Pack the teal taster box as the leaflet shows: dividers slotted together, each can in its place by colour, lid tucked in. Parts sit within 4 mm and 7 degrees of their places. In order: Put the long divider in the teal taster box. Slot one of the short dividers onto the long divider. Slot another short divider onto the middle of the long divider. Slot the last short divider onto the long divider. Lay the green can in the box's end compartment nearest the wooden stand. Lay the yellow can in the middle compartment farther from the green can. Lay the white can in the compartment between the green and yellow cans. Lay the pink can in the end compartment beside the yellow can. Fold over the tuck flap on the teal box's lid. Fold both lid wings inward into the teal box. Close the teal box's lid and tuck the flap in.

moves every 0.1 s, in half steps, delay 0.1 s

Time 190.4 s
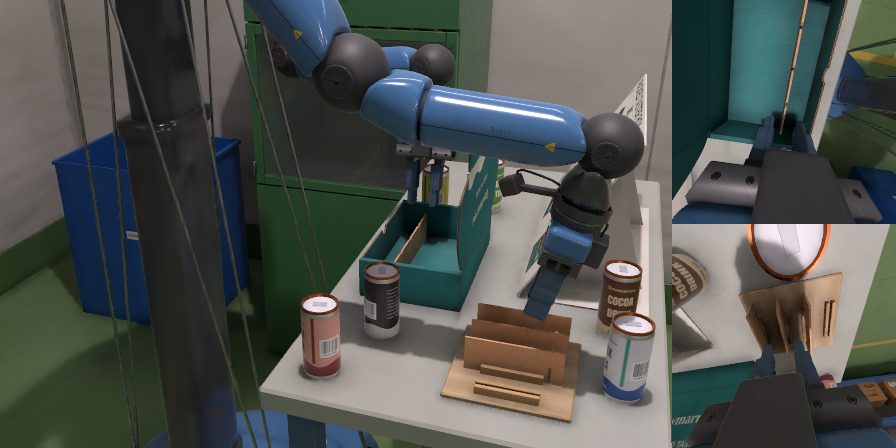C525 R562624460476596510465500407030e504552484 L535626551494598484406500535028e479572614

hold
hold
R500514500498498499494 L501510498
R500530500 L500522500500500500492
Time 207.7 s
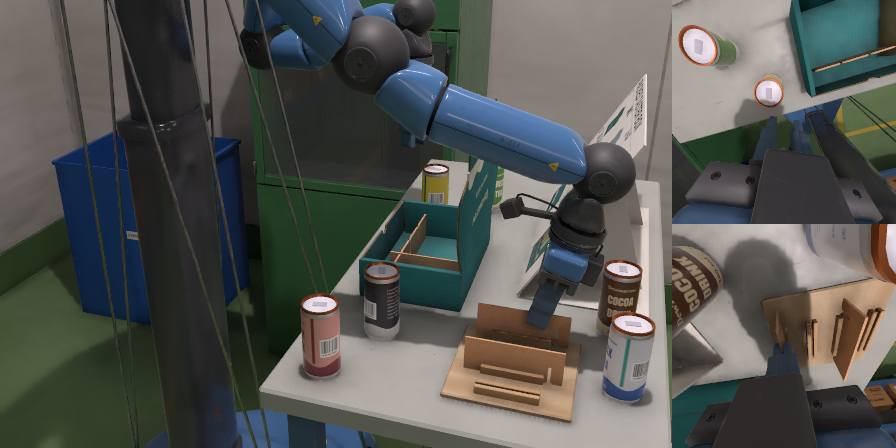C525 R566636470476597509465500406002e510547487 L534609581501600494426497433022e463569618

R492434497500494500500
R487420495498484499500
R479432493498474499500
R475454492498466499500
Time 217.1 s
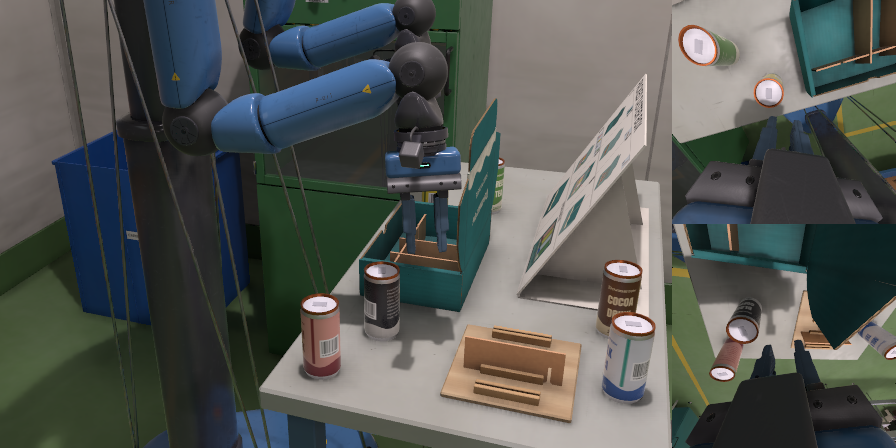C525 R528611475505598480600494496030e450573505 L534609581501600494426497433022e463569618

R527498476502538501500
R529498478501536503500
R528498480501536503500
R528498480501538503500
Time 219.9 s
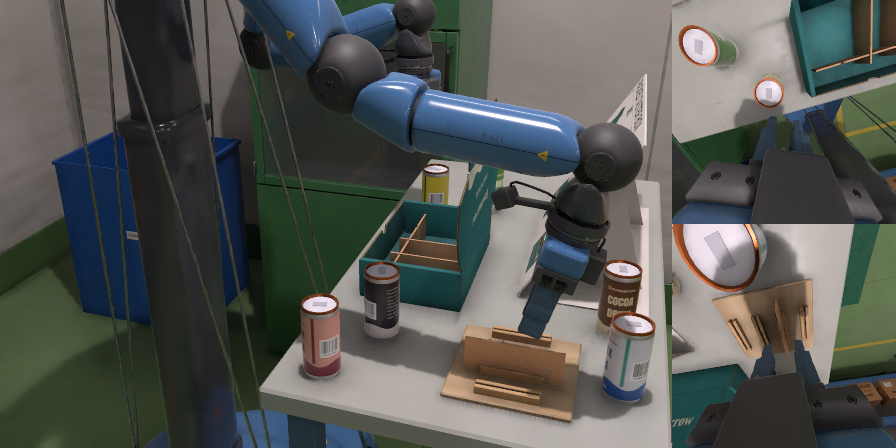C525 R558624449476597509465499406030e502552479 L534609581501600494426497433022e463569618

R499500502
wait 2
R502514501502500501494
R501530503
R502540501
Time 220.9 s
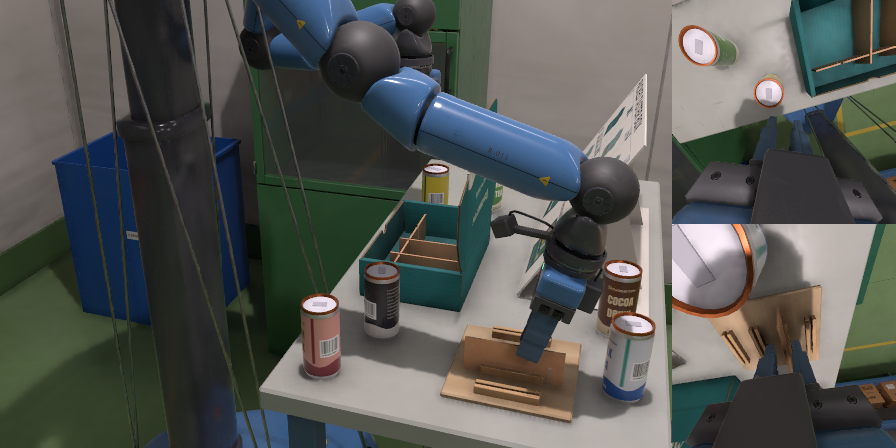C525 R558634450475596509465500406024e507547477 L534609581501600494426497433022e463569618

R500504500
hold
R500498500500498500476
hold
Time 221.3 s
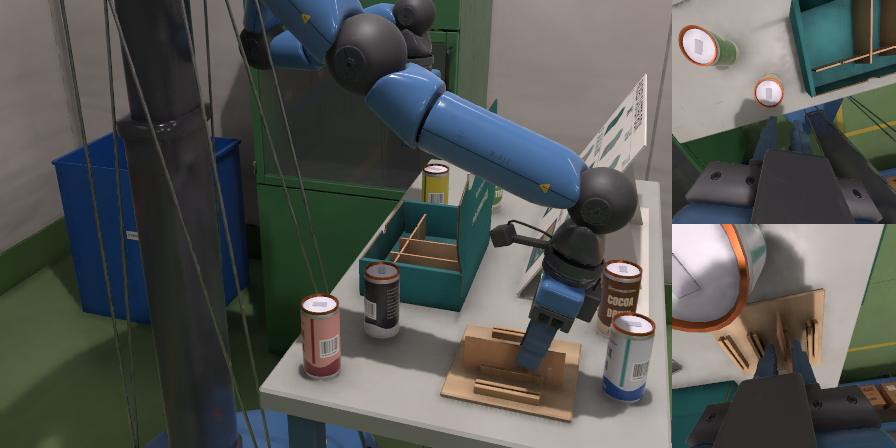C525 R558637450475596509465500406024e508545476 L534609581501600494426497433022e463569618

hold
hold
R498500499
hold
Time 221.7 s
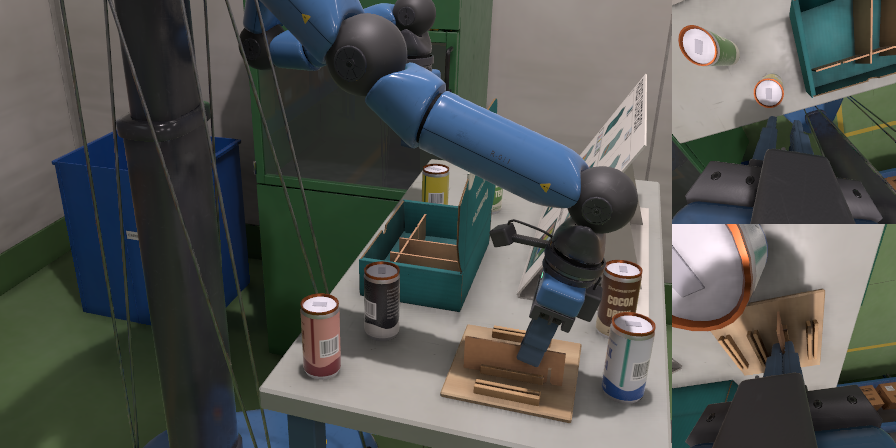C525 R558637450475596509466500406002e508545476 L534609581501600494426497433022e463569618

hold
hold
R500480500 L518502504502494501540
R500458500 L539506509502486501540
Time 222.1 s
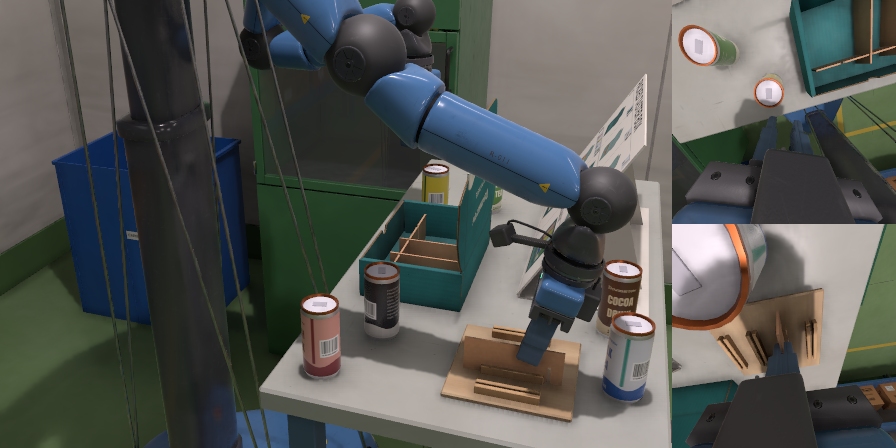C525 R558636450475596509466500406002e508545476 L534609581501600494427497432022e463569618

R495436502500494500500 L563510513502478501540
R487422506498486499500 L581514517504472501540
R477436511499476497500 L590516520504468501536
R470458515499466497500 L592516521504466501500
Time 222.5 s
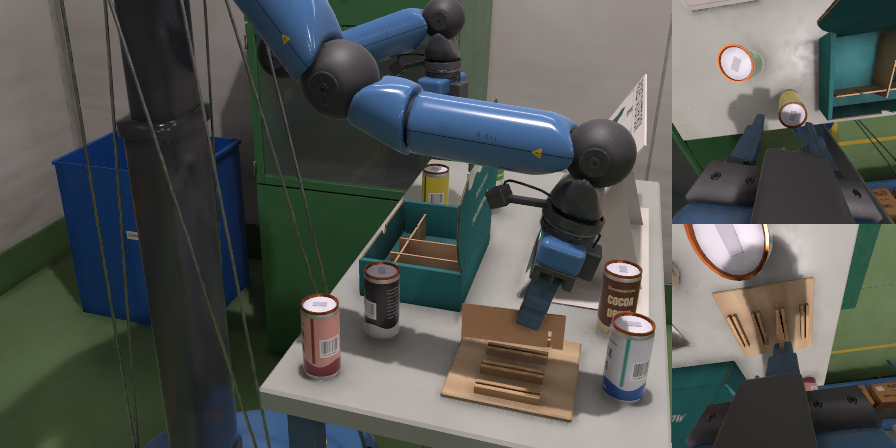C525 R557622450476597506472499404002e500553481 L549612584501600497440498420062e473572612

R467474516498462499500 L591518519504468501500
R470484515498462499500 L585518517504472501500
R470490515498462499500 L563514513504478499500
R468492514499462497500 L542508508503484499500
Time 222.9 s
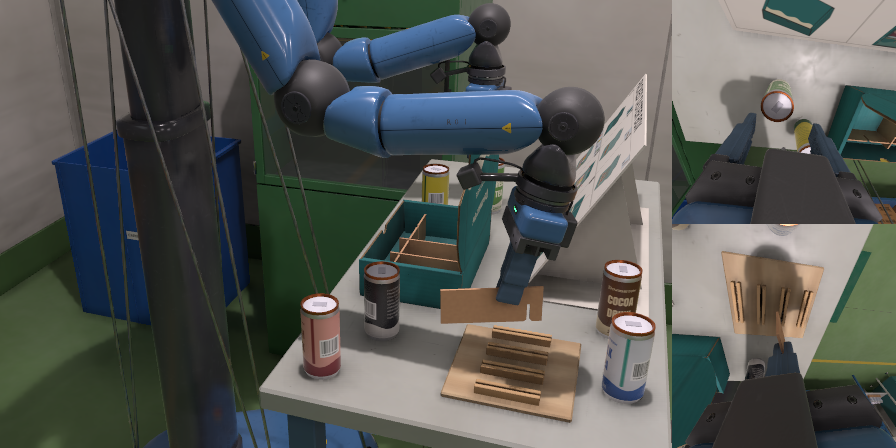C525 R550617454477597498500498400002e491561487 L568616588500600499460499408076e490573606

R468492514499462497500 L520502503
R467492516499462497500 L504500501
R467492516497462497500
R469494517496464499500
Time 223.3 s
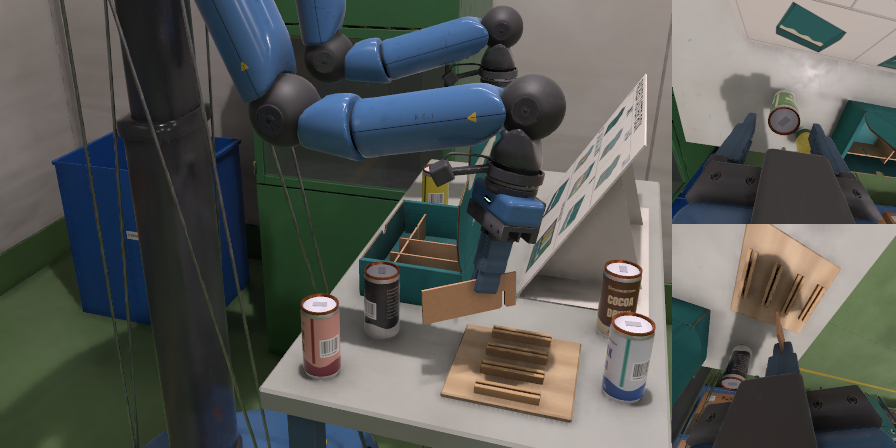C525 R544615456480598492526497403002e482566492 L572617589500600500465500406076e495573605

R470494519498464499500
R472492520500462500500
R471490522498462499500
R471490524498464499500
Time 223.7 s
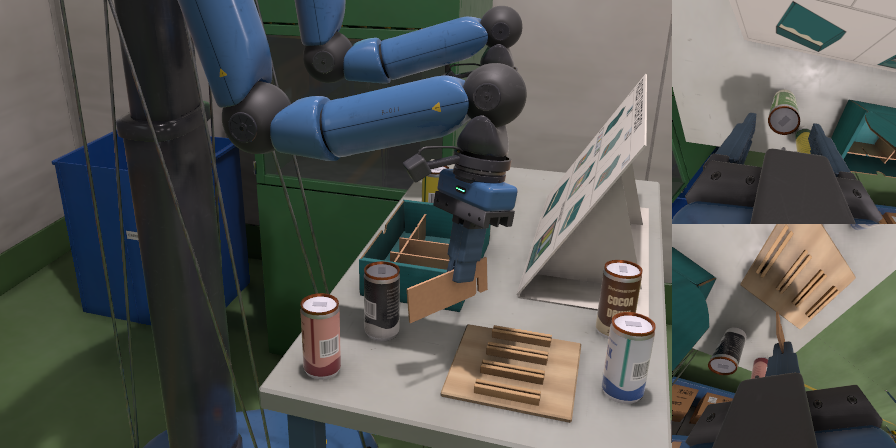C525 R536613461486598485555495417002e472570497 L572617589500600500465500406076e495573605

R472490526498464499500
R473490529500462500500
R474490531499462502500
R478490535499464502500
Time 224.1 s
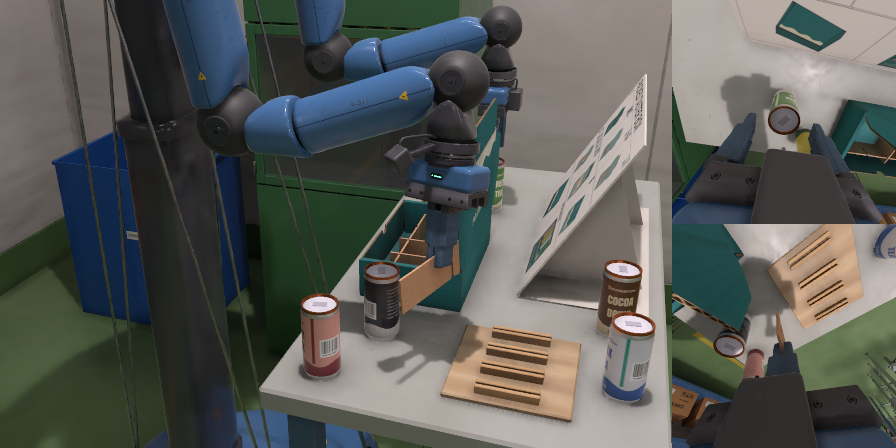C525 R530611467491598480576494436002e462572501 L572617589500600500465500406076e495573605

R480492540499464502500
R481492542499462502500
R483492545499462502500
R486492548499462502500
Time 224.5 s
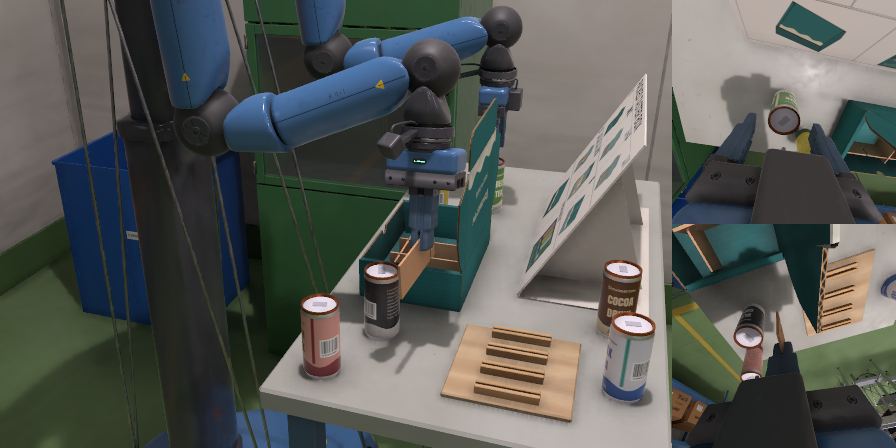C525 R526609476496597477592495460002e454573505 L572617589500600500465500406076e495573605

R487494550499464504500
R489494551501464504500
R494496553501462503500
R496498556501462503500
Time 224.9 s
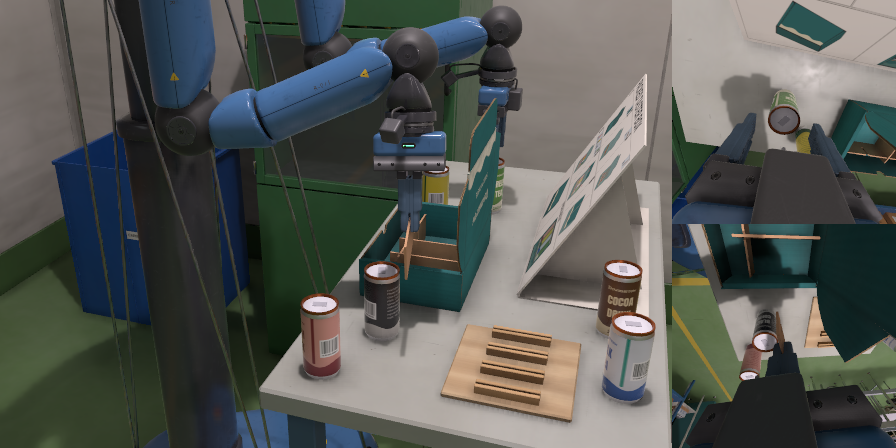C525 R523608487500597476599497488002e447573506 L572617589500600500465500406076e495573605

R499500557499464502500
R501502558499464502500
R504506556501462503500
R506508557501462503500
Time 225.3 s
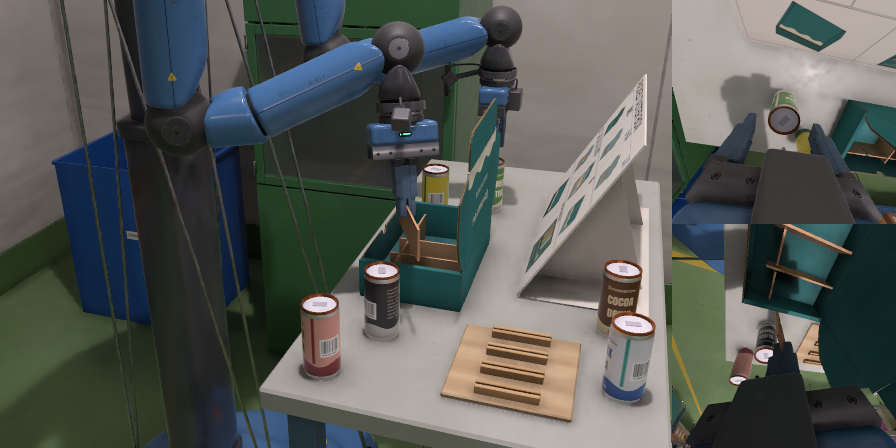C525 R523608500505597476599498516002e444573505 L572617589500600500465500406076e495573605

R508508558500462500500
R508510558500462500500
R508510558500464500500
R510510556500464500500
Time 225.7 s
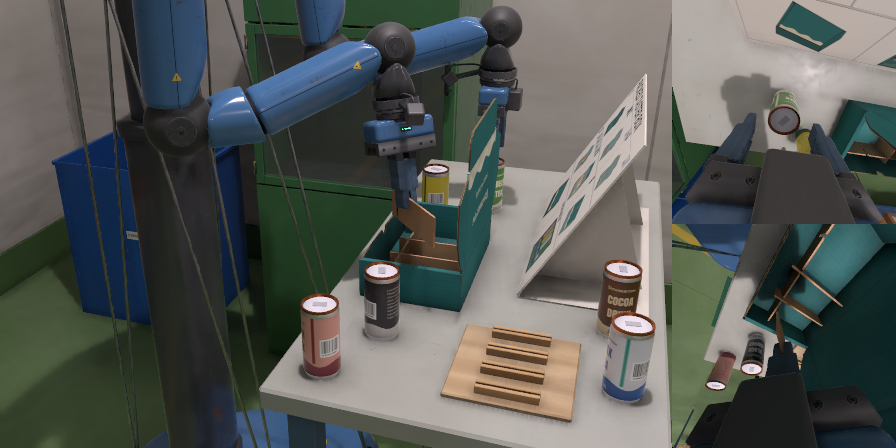C525 R525610512511597478590500544002e444573504 L572617589500600500465500406076e495573605

R512512557500462500500
R512512557500462500500
R515514556500462500500
R517514555500462500500
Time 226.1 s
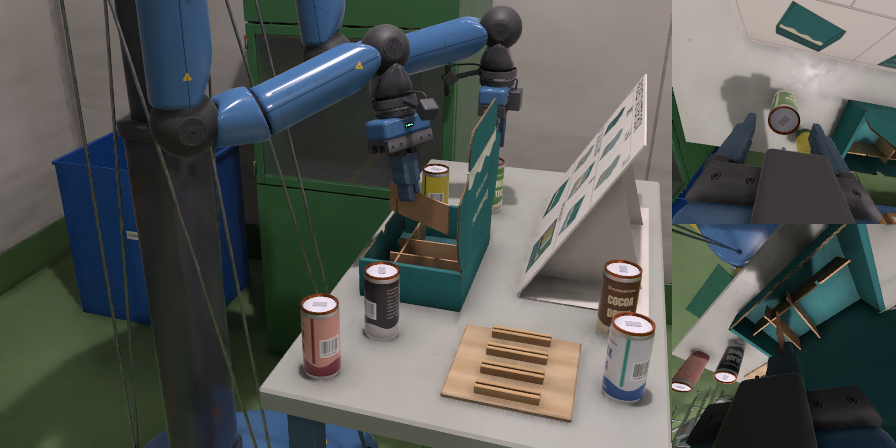C525 R527613523516597481576500565002e446573504 L572617589500600500465500406076e495573605

R522516552500462500500
R527518550501464498500
R532518547501464498500
R536520544500466500500
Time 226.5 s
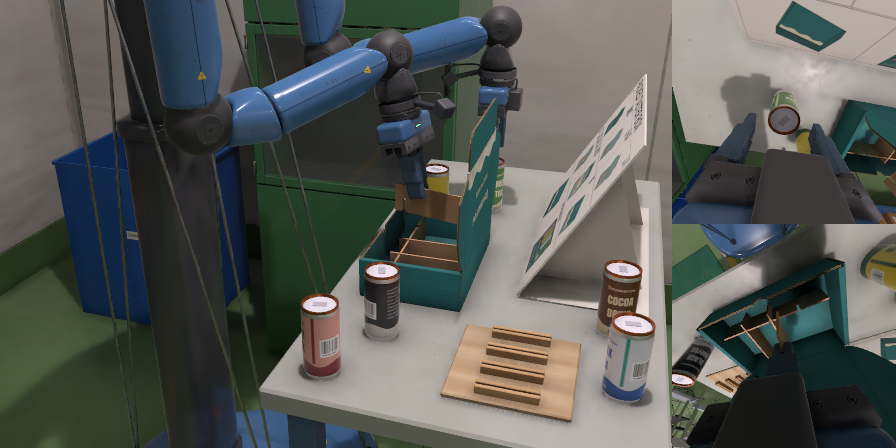C525 R533617536522597486552500586002e450573506 L572617589500600500465500406076e495573605

R531516532500474500500
R520512522501482498500
R509504510503490499500
R501500503
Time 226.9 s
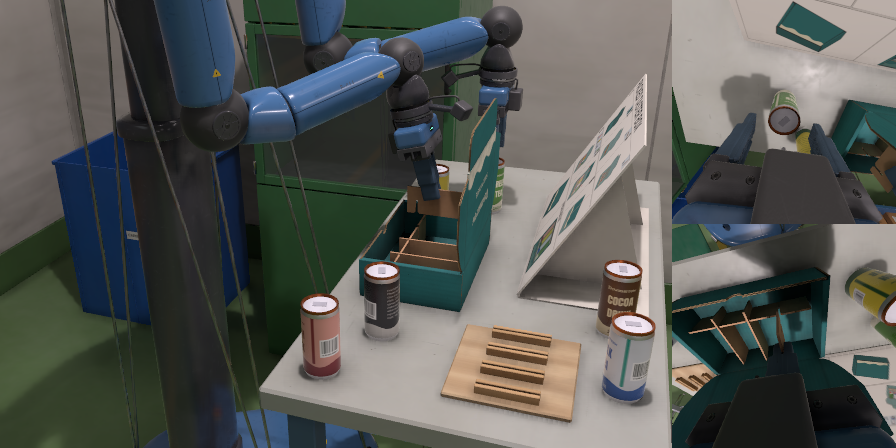C525 R539620543524597491535500593002e455573509 L572617589500600500465500406076e495573605

R498500499500500500500
R498500499
R500500500 L500502500500500500488
R503506497 L500514500
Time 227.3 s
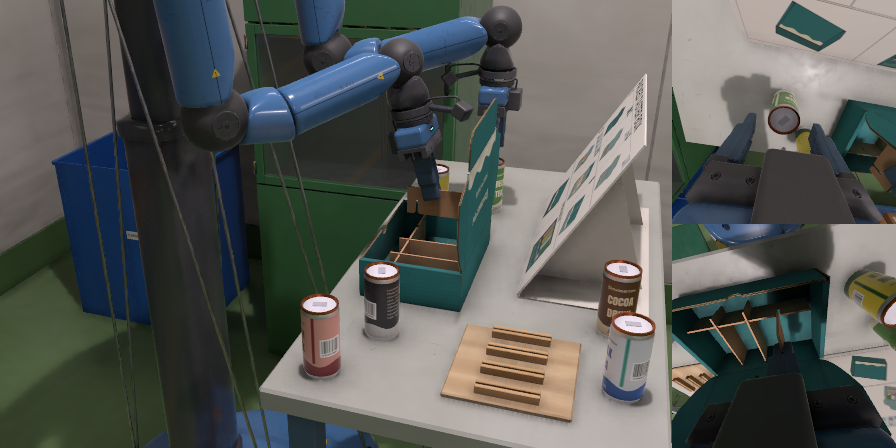C525 R539620543524597491535500594002e455573509 L572617589500600500465500406076e495573605

R502514494 L501528498500498500500
R501520496 L501540498
R499526497 L500544500
R498528499 L500538500
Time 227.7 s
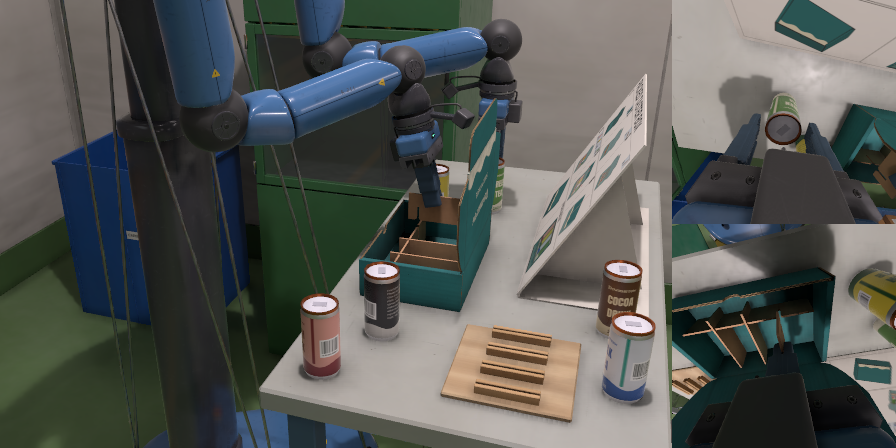C525 R539624542524597491535500594002e455573509 L572624589500600500465500406064e494573605

R500526500 L500530500
R500526500 L497518501
R500526500
R500526500 L500500500
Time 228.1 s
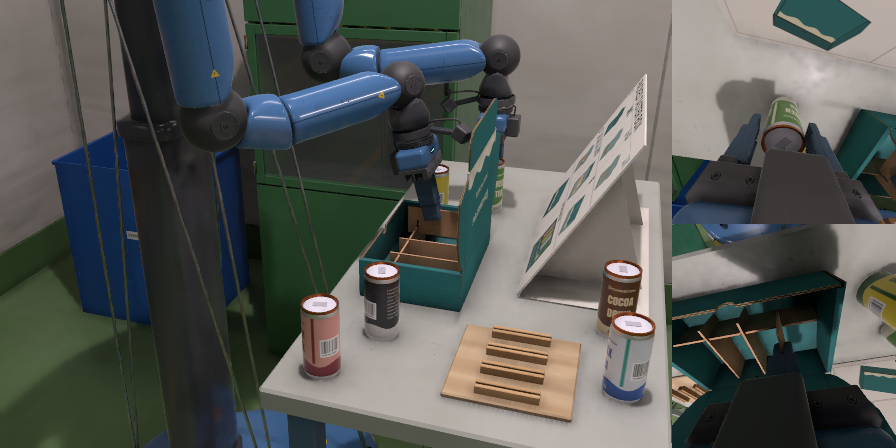C525 R539630542524597491535500594002e455573508 L572630589500600500465500406064e494573605

R500526500
R500526500
R498526499
R500520500
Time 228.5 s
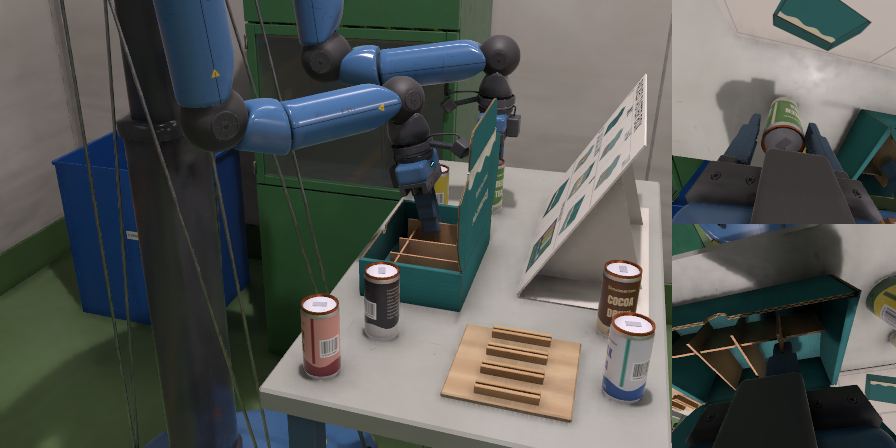C525 R539636542524597491535500594002e455573509 L572630589500600500465500406064e494573605

R500514500
hold
hold
hold
R498502499499500502518 L500500500500500500481
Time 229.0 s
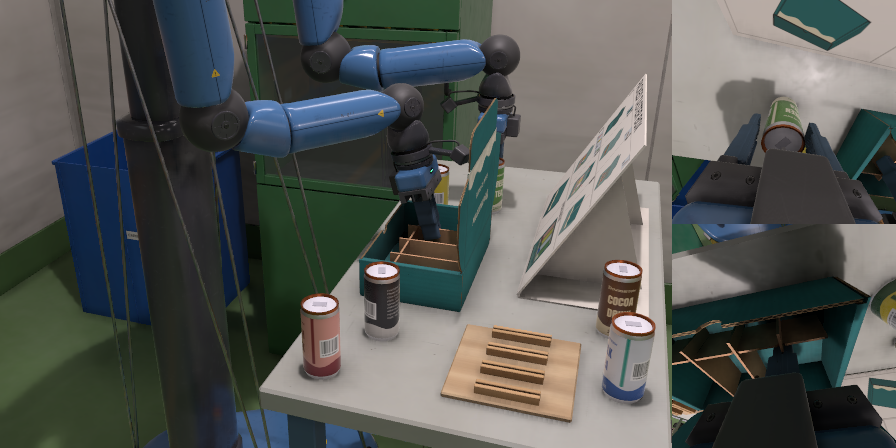C525 R539638542525596491535500594002e455573509 L572630589500600500465500406064e494573605

hold
hold
L500498500
hold
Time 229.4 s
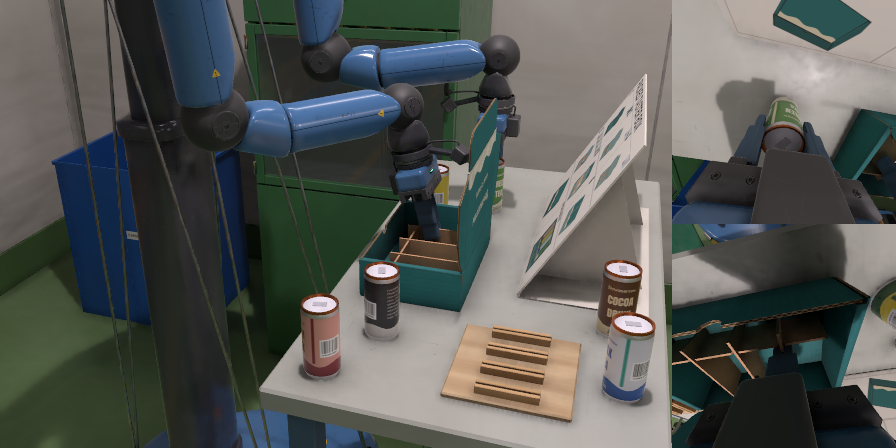C525 R539638542524597491535500594007e455573509 L572630589500600500465500406050e494573605

hold
L500498500500500500495
R500500500
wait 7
R500478500
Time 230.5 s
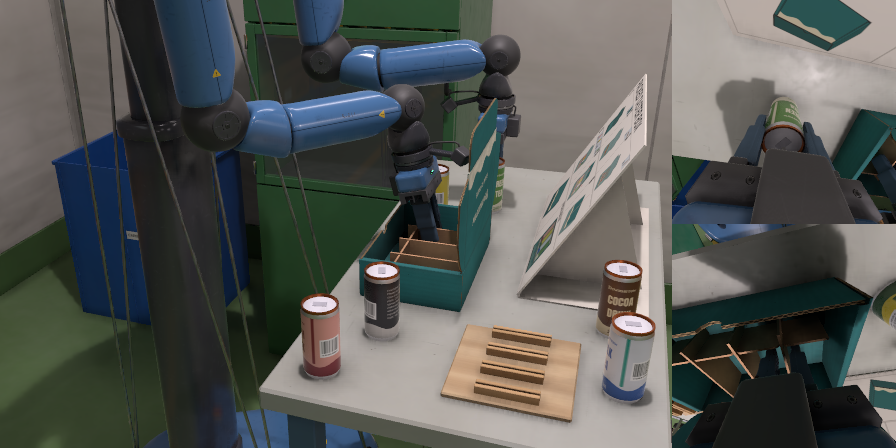C525 R539639542524597491535500594020e455573509 L572630589500600500465500406050e494573605

R498454499500500500540
R494432500502504501540
R487422500504510499540
R482432498508520501540
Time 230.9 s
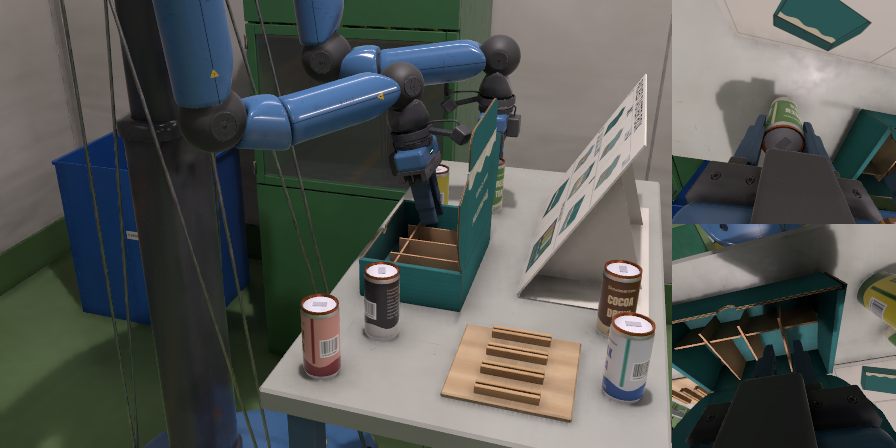C525 R539630542524597491536500593027e455573508 L572630589500600500465500406050e494573605

R479450495513528505533
R480466491517532506500
R485478488517534506500 L500494500
R487484489515534505500 L500478500
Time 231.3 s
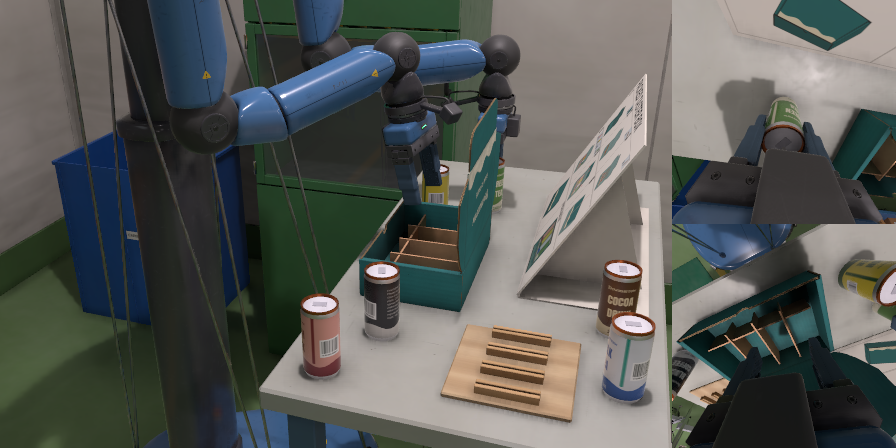C525 R534617540520598497556491582074e452573507 L572629589500600500465500406050e494573605

R487486489516532503500 L499458497
R489486488518532504500 L491436489495500502500
R489488488517532506500 L481424476488500504500
R489490488517532506500 L464436456478502507500
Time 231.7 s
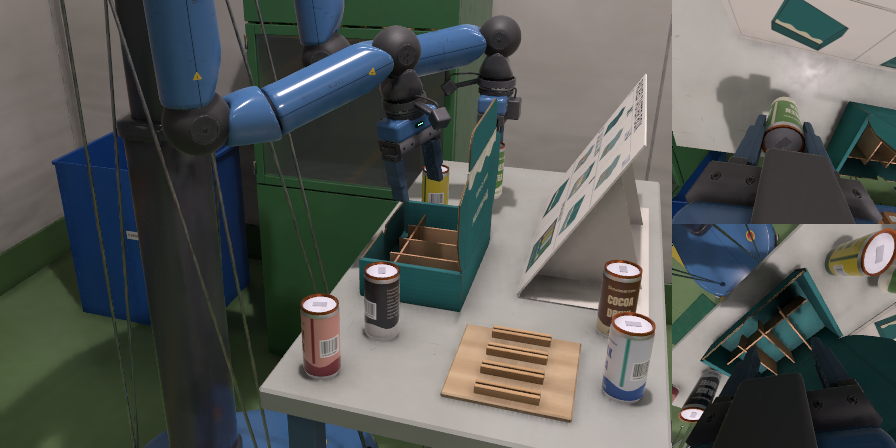C525 R532614538517598505575484564074e450573505 L571619587499600497465497406050e494573605

R489490488517532506500 L451458439470502509500
R489490488515532505500 L448472431466502512500
R489490488515534505500 L446478431466504514500
R491490489517534506500 L446482431465506515500
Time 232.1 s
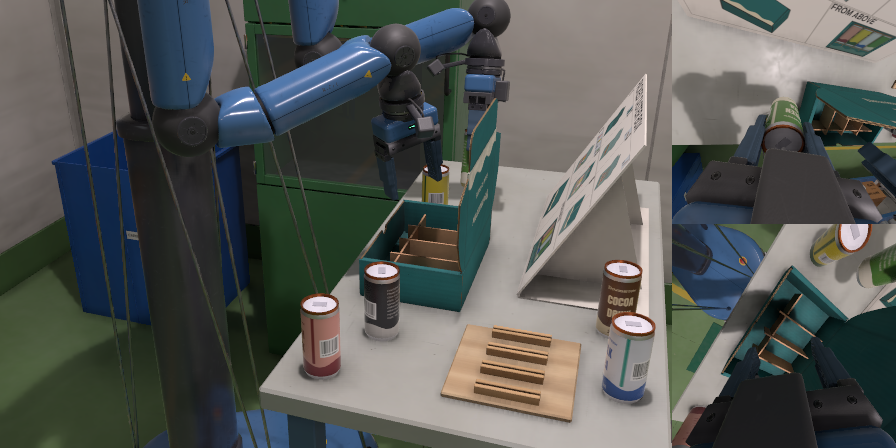C525 R529612535515598513589481541074e447573505 L561610574492597476465474410050e491573606

R491490489517532506500 L448484431466504518500
R491490489516532503500 L449488434468504519500
R491490489516532503500 L449494434468506519500
R491490489517532506500 L449498434469508521500
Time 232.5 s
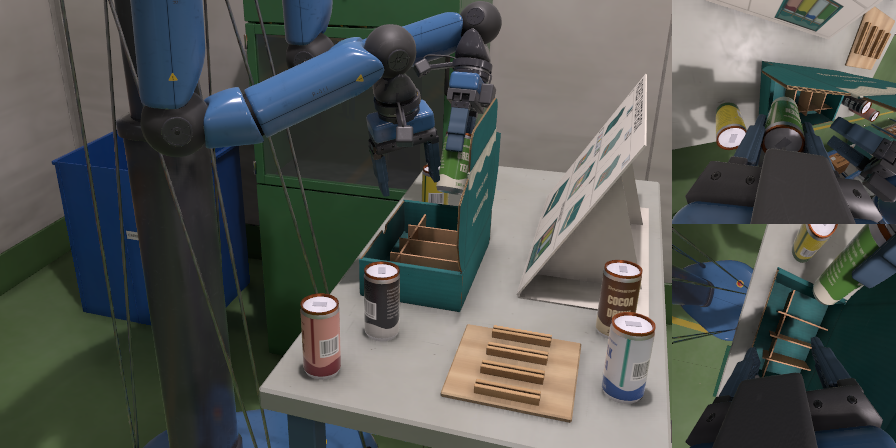C525 R527610533516596522597480515074e443573504 L549607559479586454467449421050e487573607

R491490489517532506500 L450502436471508524500
R493490489517534506500 L450504436471506524500
R493490489517532506500 L449506438471506524500
R492490487515532505500 L451506439471508522500
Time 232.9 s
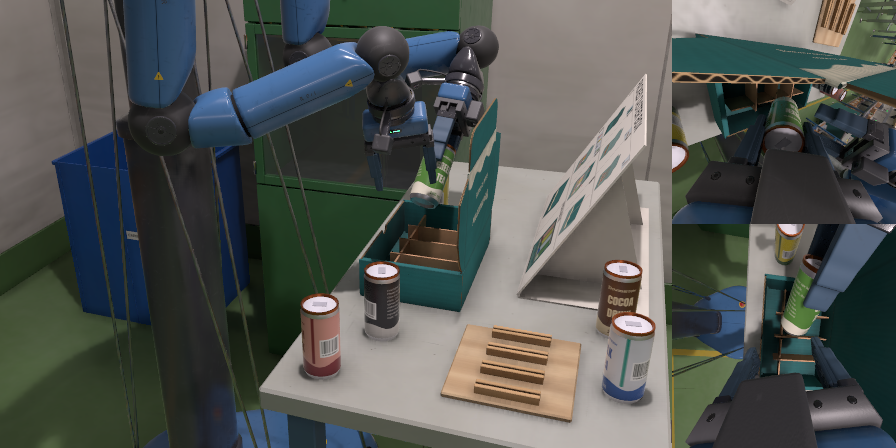C525 R526608530518594530598485488074e438572504 L538608545463569438473428436050e485573607

R492488487516532503500 L454506444474506521500
R491490489518532504500 L464506456480504516500
R493490489517532506500 L476504471485504512500
R494490487515532505500 L488502485
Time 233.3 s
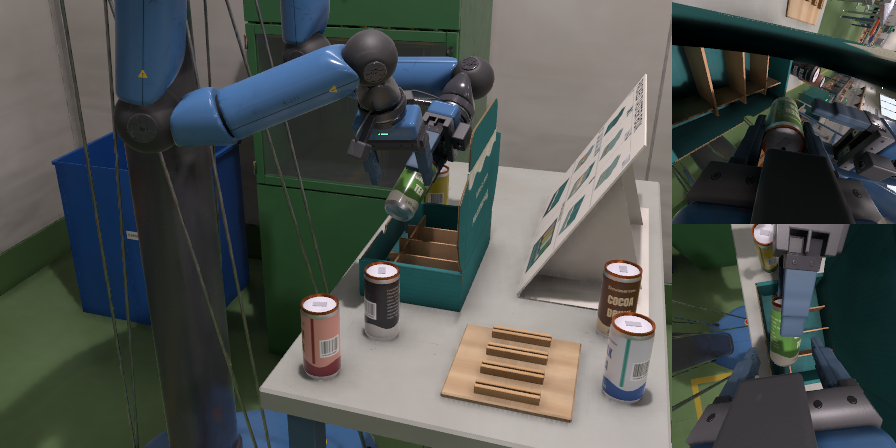C525 R524605527523590537592491462074e433572505 L530609534451552430481415450050e485573608

R494490487515530505500
R494492492511524504500
R496494494508516503500
R499498497504508501500
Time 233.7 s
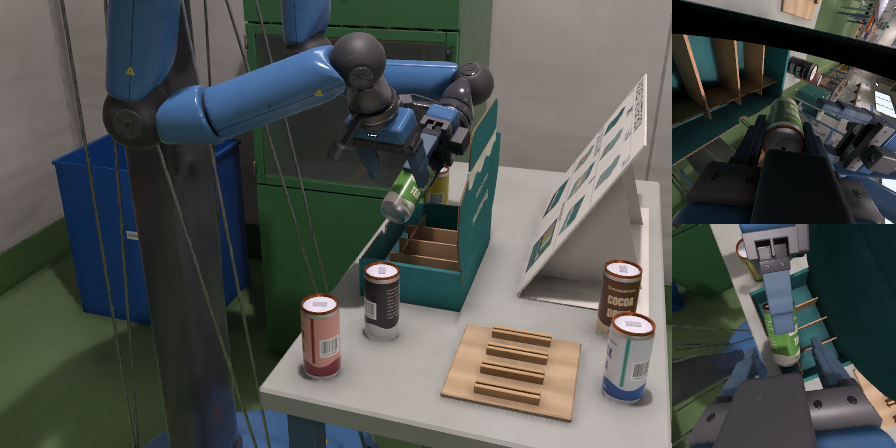C525 R523603525528587540583499444074e429571507 L529609533450550430482414452050e485573607

hold
R500500500 L500498500499500502500
hold
R500500500500500500488
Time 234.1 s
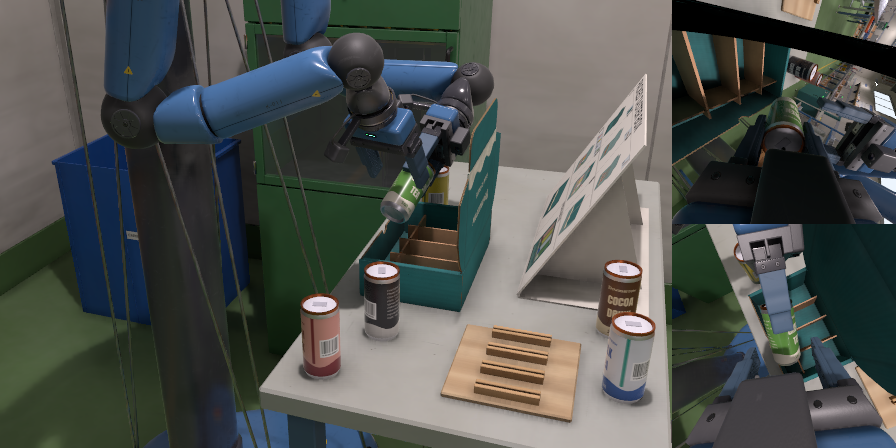C525 R523603525529587541582500442074e428570507 L529609533450550429482414452050e486573607

R502510507501500498500
R504522512
R507530515
R511532517
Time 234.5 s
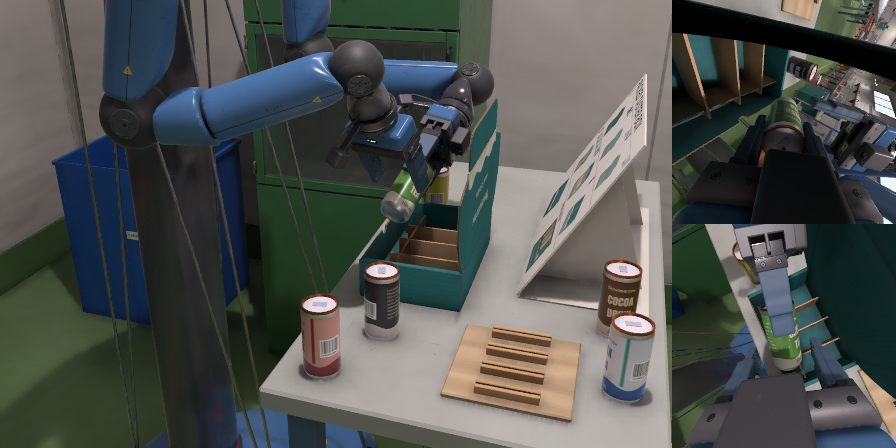C525 R524607526529586541582500442064e428570507 L529609533450550429482414452050e486573607

R510528514
R509522511
R504512508
hold
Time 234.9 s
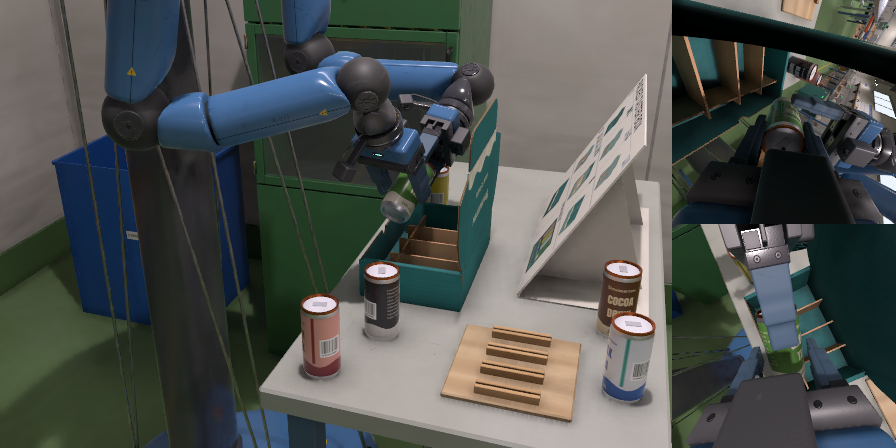C525 R526612529529586541582500442062e429571506 L529609533450550429482414452050e486573607

hold
R501500498502500501483
hold
hold
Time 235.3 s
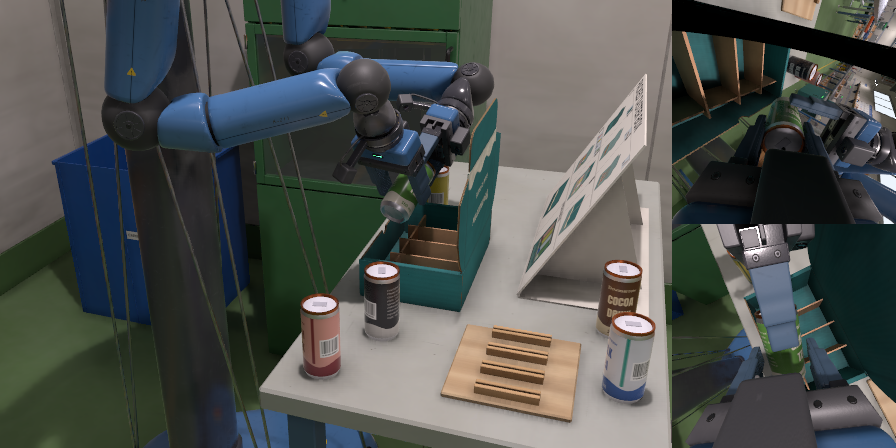C525 R526613529529586542582500442062e429571506 L529609533450550429482414452050e486573607

hold
R499498502
hold
L500500500
hold
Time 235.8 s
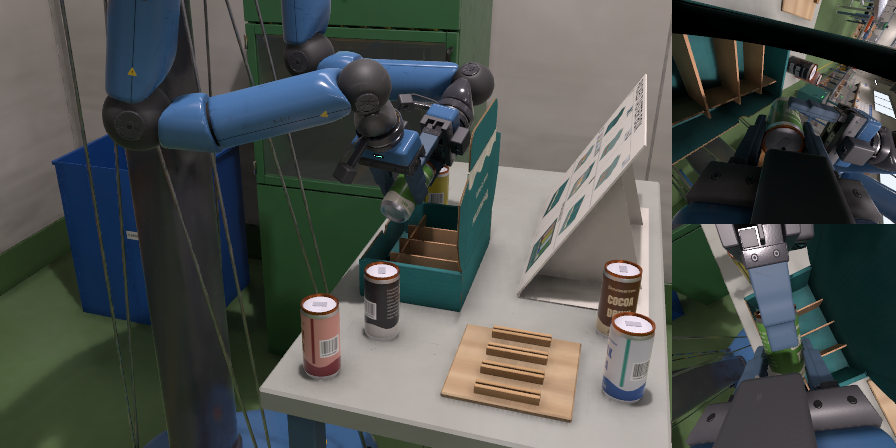C525 R526613529529586542582500442049e429571506 L529609533450550429482414452050e486573607

hold
L500500500500500500516
hold
hold
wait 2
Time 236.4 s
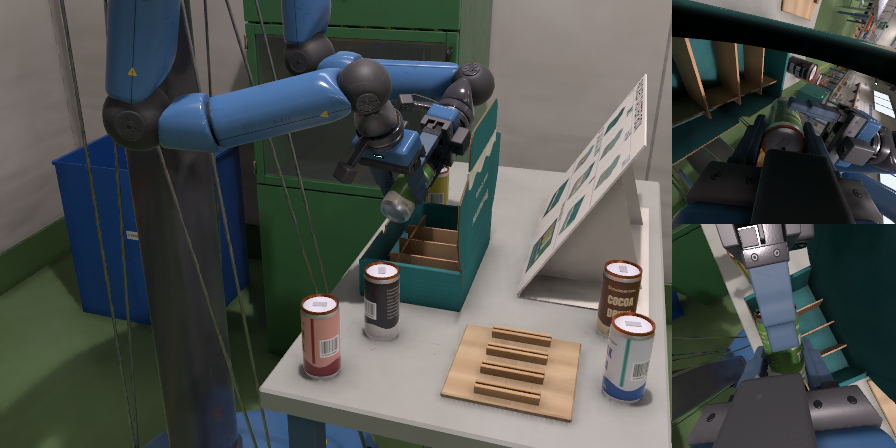C525 R526613529529586541581500442049e429571506 L529609533450550429482414452052e486573607

hold
L501498503
R499500496499506502500 L510490514
R501500492498514506500 L520480528501500498510
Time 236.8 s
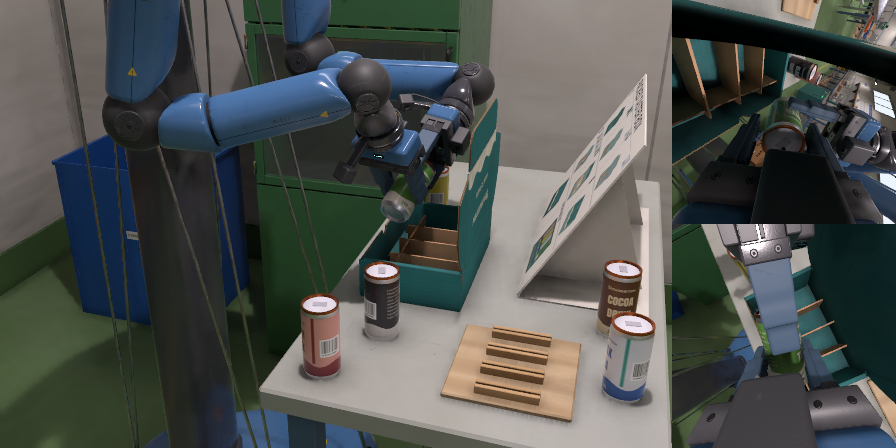C525 R526613529529586541581501442049e429571506 L529609534450550429482414452066e486573607

R502500488497522509500 L531472546503498497500
R501502485496530511500 L539470560508498494500
R500502483495534513500 L535486559517496487500
R500502483495534515500 L525504551525494481500
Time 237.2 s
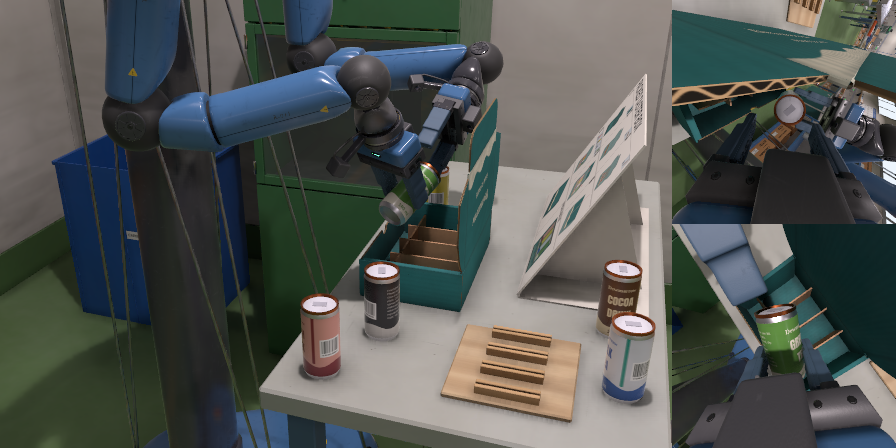C525 R526613526530589533569505427049e429571505 L536604545453555431480417448076e487573607

R500502483495534515500 L515514543528492480500
R500502483495534515500 L509518541531494479500
R500502483497532516500 L507518541530494481500
R500502483497532516500 L509516541530496481500
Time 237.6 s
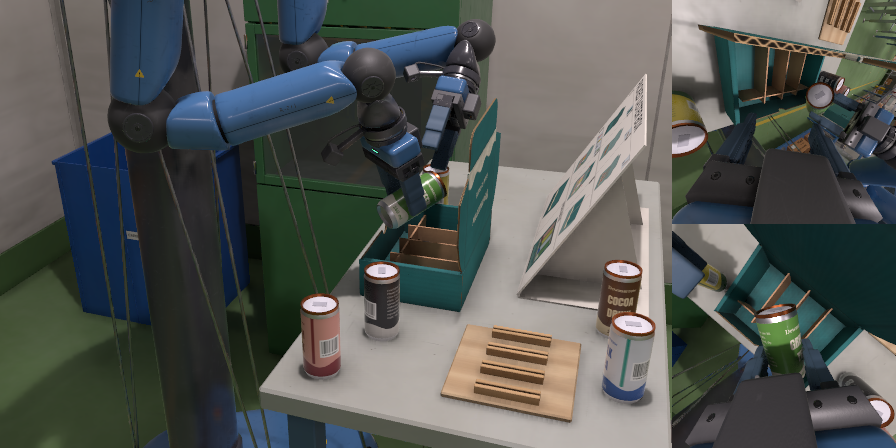C525 R526614523526594523547508412049e431571504 L540607554466575443471434430076e483573608

R500504483495534515500 L508514543532496481500
R500504483495534515500 L508512545532496481500
R500504483495534513500 L508512545531496483500
R500504483495534513500 L508512545531496483500
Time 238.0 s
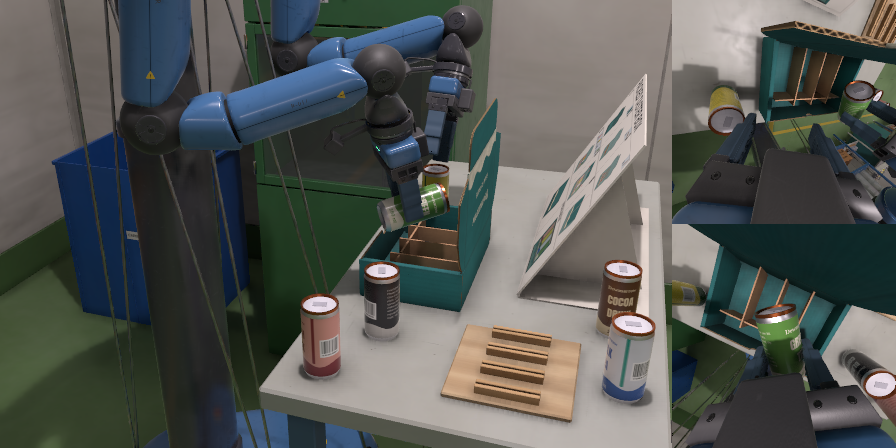C525 R526615519520597514521509403049e435572504 L542610564480590462466457416076e479573609

R500504483495534515500 L507514547533498484500
R502504482495534515500 L507516547533498484500
R505510480495534515500 L508520543531496483500
R509512480495534513500 L507520541529498484500
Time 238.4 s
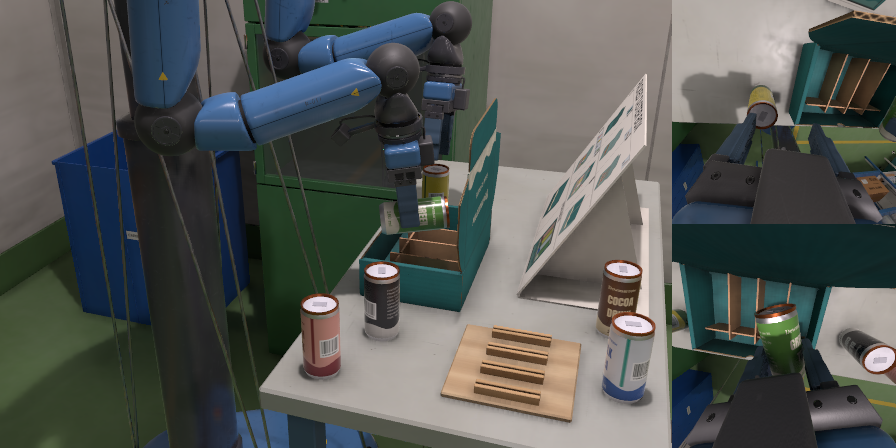C525 R526617515511599506494506400049e441573505 L543613574492598485465483408076e476572611

R513516479495534513500 L504518531523498489500
R515520480496530511500 L502514520515498493500
R515518482497524509500 L501508511508500496500
R511512487498516506500
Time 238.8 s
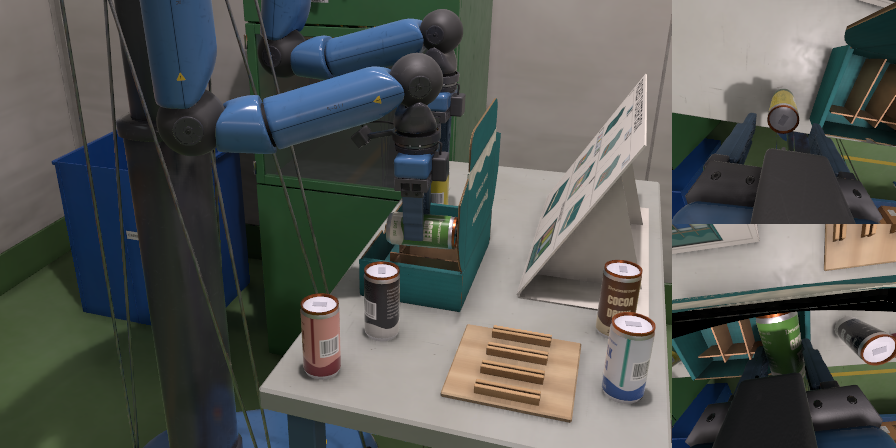C525 R529620511503600501472502404049e448573505 L544617580499600499465499406076e473572613

R506506494499508504500
hold
hold
hold
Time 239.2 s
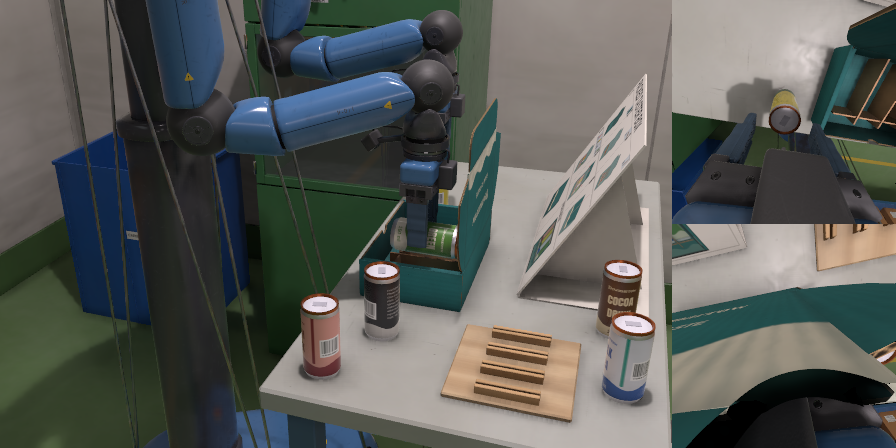C525 R530622509500600500465500406049e451573506 L544617580500600500465500406076e473572613

hold
hold
L498500499
L498502499
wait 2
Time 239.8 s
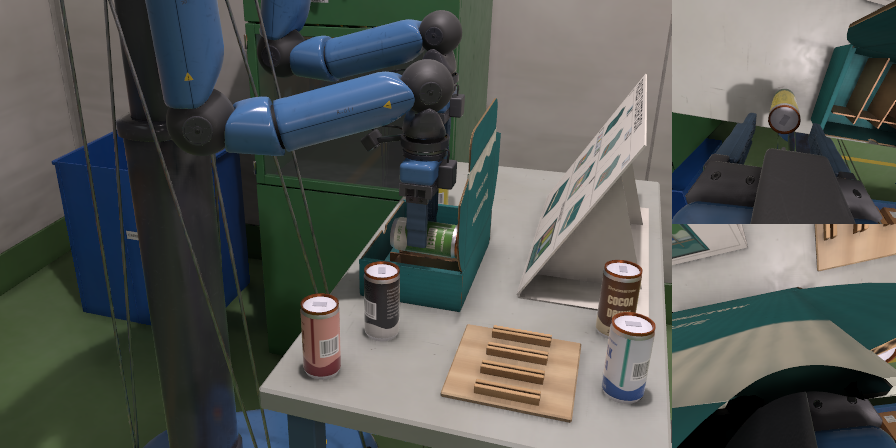C525 R530622509500600500465500406049e451573506 L544617580500600500465500406076e472572613

hold
R504504499499500497500 L503512499501500498488
R511512498 L503528499
R510520497 L501540498502500501500
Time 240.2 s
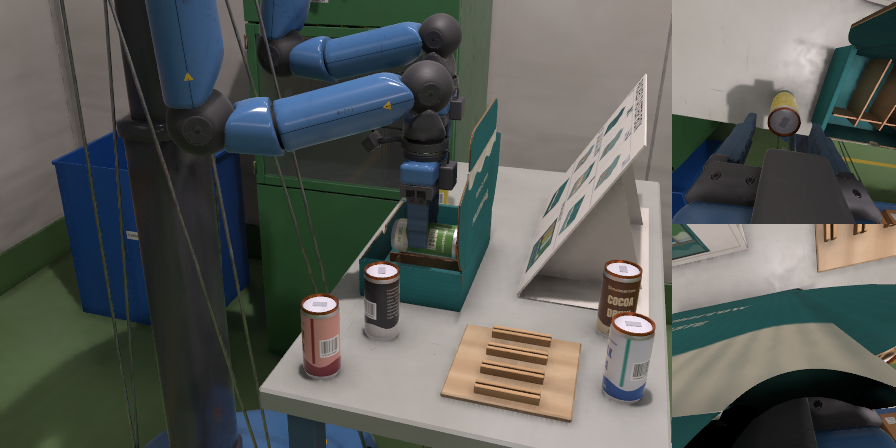C525 R531623509501600500465500406049e451573506 L544619580501600500465500406076e472572613

R505524498 L500544500
R500522500 L502538501
R500516500 L500530500
R500508500 L500516500
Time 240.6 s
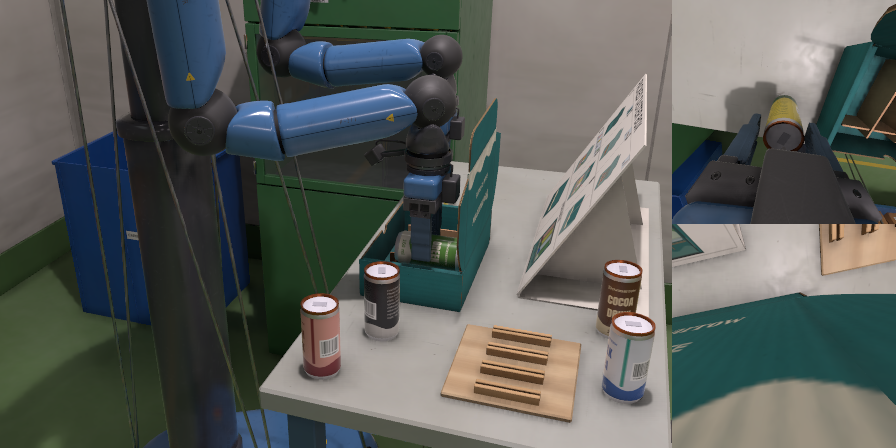C525 R532628509501600500465500406049e452573506 L545628580500600501465501406064e472571614

hold
hold
R500498500500500500510 L500498500500500500482
R500498500500500500507
hold
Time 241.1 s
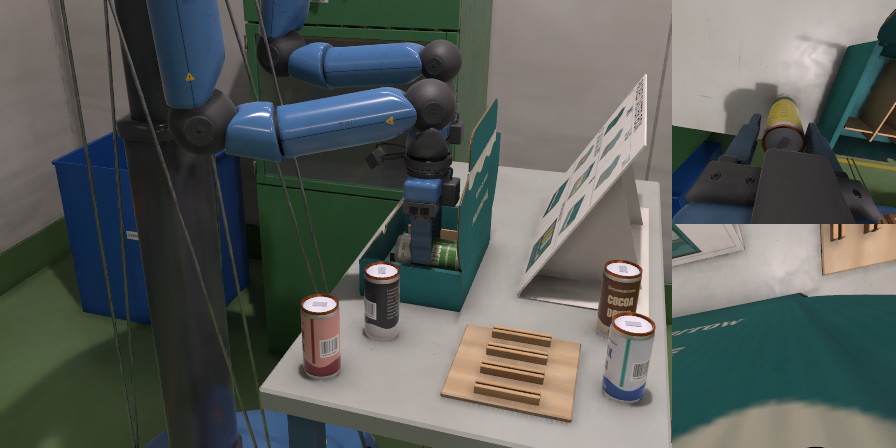C525 R532629509501600500465500406049e452573506 L545629580500600501465501406064e472571614

hold
hold
hold
L500500500500500500495
